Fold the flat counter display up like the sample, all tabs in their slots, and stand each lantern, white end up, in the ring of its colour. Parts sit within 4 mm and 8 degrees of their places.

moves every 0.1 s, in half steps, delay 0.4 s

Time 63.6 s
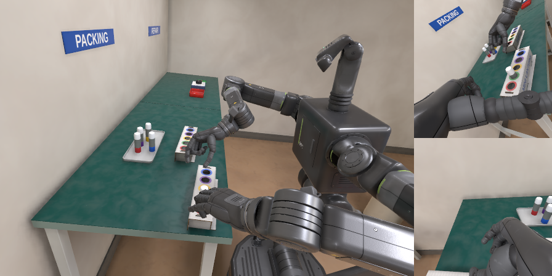C527 R500602406480577439405499531030t515516624i515577625m506543574r490541566l478539559e536564504 L518599337485597519561524425077t616509552i523419605m504416612r487421606l468397603e612560288

R442498601500524500500
R442500601500524500500
R442502601500522500500e526502538
R442502601500522500500e525502537
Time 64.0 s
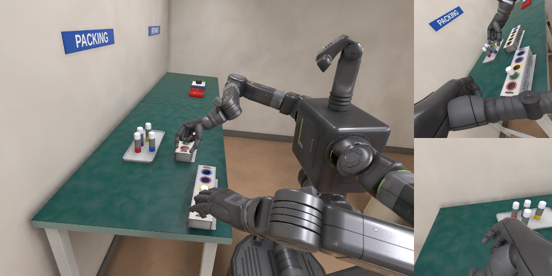C527 R488602425471577443410499544030t515516624i515577625m506543574r490541566l478539559e541564517 L518599337485597519561524425077t616509552i523419605m504416612r487421606l468397603e612560288

R443502603500522500500e523504533
R443508603500522500500e520508528
R440506602500522500500e517506523
R442506601501522502500e514506517
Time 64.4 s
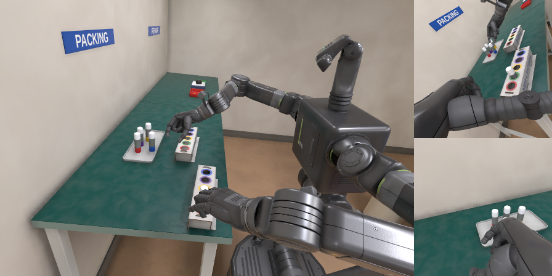C527 R476602445463577448418500557030t515516624i515577625m506543574r490541566l478539559e547565526 L518599337485597519561524425077t616509552i523419605m504416612r487421606l468397603e612559288

R444510600498522501500e509508511
R444508600498522501500
R445510602500522500500
R445510602501522502500
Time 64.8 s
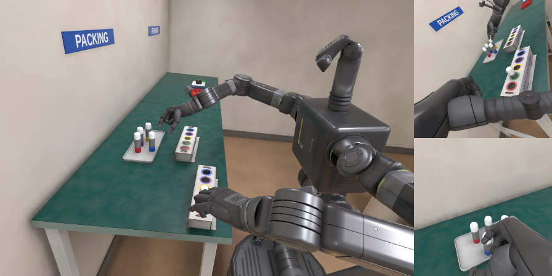C527 R464603465456577454427500569030t515516624i515577625m506543574r490541566l478539559e551566532 L518599337485597519561524425077t616509552i523419605m504416612r487421606l468397603e612559288

R449510593501522502500e494504494
R455508580500518500500
R468504554500512500500
R486502528
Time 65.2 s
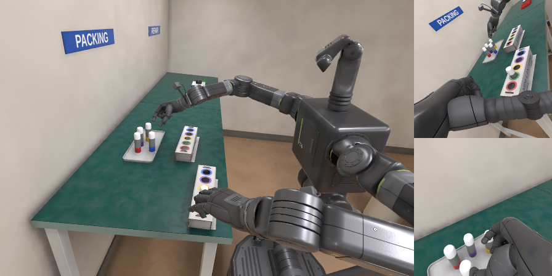C527 R453605482451577459437500577030t515516624i515577625m506543574r490541566l478539559e552568534 L518599337485597519561524425077t616509552i523419605m504416612r487421606l468397603e612559288

hold
hold
hold
hold
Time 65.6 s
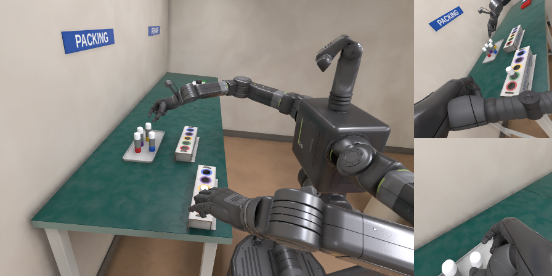C527 R443608498446577466447500585030t515516624i515577625m506543574r490541566l478539559e551569533 L518599337485597519561524425077t616509552i523419605m504416612r487421606l468397603e612559288

hold
R496510497t499505500i500495500
R489520492
R486530492t500505500i500495500
R487530493t500504500i500495500
R493532495t500504500i500495500
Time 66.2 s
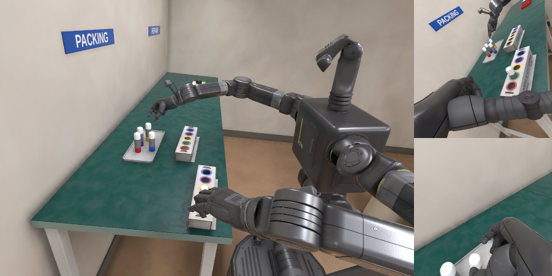C527 R443608498446577466447500585029t515516624i515577625m506543574r490541566l478539559e551569533 L518599337485597519561524425077t616509552i523419605m504416612r487421606l468397603e612559288

R498532497t500504500i500495500
R500522500t500504500i500495500
Rt500504500i500495500
Rt500504500i500495500
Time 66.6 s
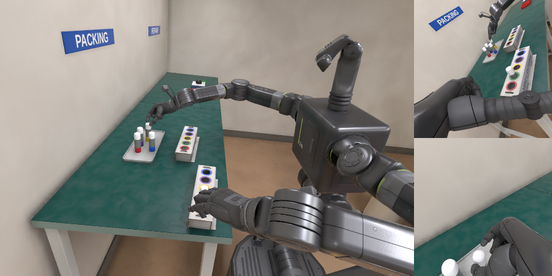C527 R440614497446577466447500585020t515522624i515571625m506543574r490541566l478539559e549572530 L518599337485597519561524425077t616509552i523419605m504416612r487421606l468397603e612559288

Rt500501500i500498500
Rt500507498i501492498m500500499r500500499l500500499
R504494503t501514496i502486495m500500497r500500497l501500497
R503468501t502517495i503483494
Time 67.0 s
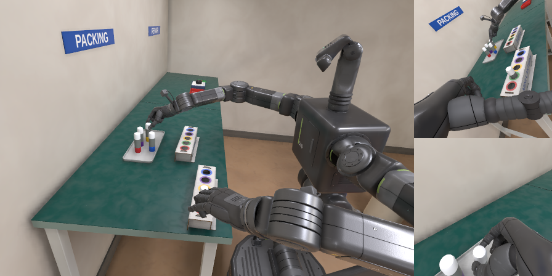C527 R440618496446577466447500585014t515526625i515566626m506543574r490541566l478539559e549574529 L518599337485597519561524425077t616509552i523419605m504416612r487421606l468397603e612559288

R503434501m500500497r500500497l501501497e501466502
R501400502t501518495i502484495m500500497r500500497l501501497e503450501
R504384500m500500497e501446497
R512382489500498500500m500500497r500500497l500500498e503450498
R525396470500494500500e507456501
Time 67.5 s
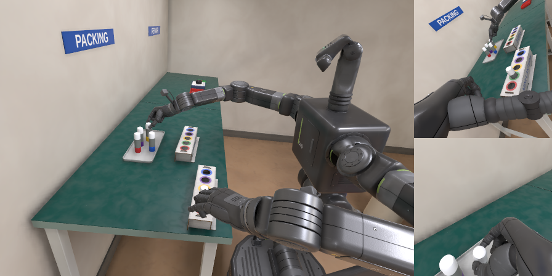C527 R440616496446577466447500585012t515527624i515564625m506543572r490541564l479539557e549574530 L518599337485597519561524425077t616509552i523419605m504416612r487421606l468397603e612559288

R546434442500486500500m500500497r500501497l500500498e512472509
R561474420500480500500e511490512
R571504406500478500500t503517495m500500497r500501498l500501498e512498514
R572510403498478501500e507500508
